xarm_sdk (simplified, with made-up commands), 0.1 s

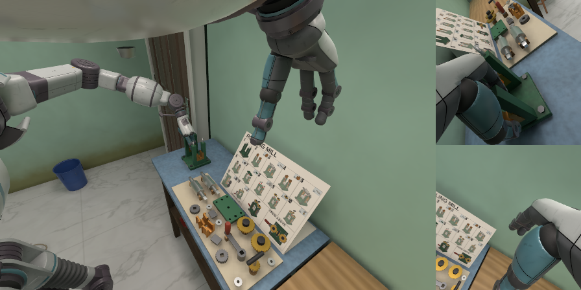R 579 -381 564, 0 0 -100, 100 0 0, 119, tips 21 -14 152, 30 130 154, 6 130 155. L 690 318 92, 12 0 -99, 1 100 0, 26, tips 22 -26 153, 23 -89 155, 9 -55 85. Camera 311 -566 721, 46 70 -56, 83 -55 -1
right.set_servo_cartesian([579.4, -381.1, 563.7, 179.8, 0.1, 90.0])
right.set_gripper_position(850)
right.move_thumb(21.3, -13.6, 151.9)
right.move_index(30.0, 129.6, 153.6)
right.move_middle(5.7, 130.2, 154.5)
left.set_servo_cartesian([689.8, 318.0, 91.6, -179.9, 6.6, 179.7])
left.set_gripper_position(184)
left.move_thumb(22.0, -25.9, 152.8)
left.move_index(23.2, -89.2, 154.6)
left.move_middle(9.1, -54.9, 85.2)

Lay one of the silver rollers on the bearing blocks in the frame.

right.set_servo_cartesian([579.5, -381.1, 563.6, 179.8, 0.1, 90.1])
left.set_servo_cartesian([690.0, 318.0, 91.6, -179.9, 6.6, 179.7])
left.set_gripper_position(175)
left.move_thumb(21.5, -26.8, 153.3)
left.move_index(22.8, -88.8, 155.1)
left.move_middle(8.1, -54.9, 92.2)
